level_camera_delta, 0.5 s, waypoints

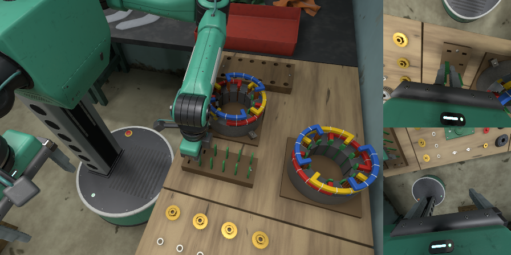R -277 368 137, 0 100 0, -32 0 -95, 110. L -43 634 355, -1 100 0, 31 0 95, 12. Base. Camera 729, -8 81 58, 100 9 0

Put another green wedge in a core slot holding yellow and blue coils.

R500500500500500500500 L503396505500490500495 B500500500
